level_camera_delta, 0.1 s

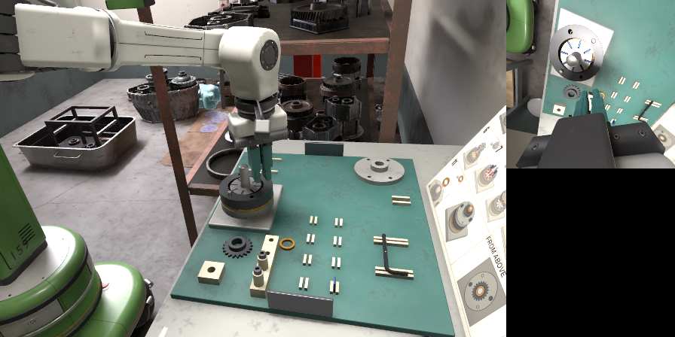R -15 370 593, 0 100 0, 96 0 29, 9. Base. Camera 507, -4 52 85, 100 8 0

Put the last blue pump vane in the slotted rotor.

R531519448500515500501 B500500500
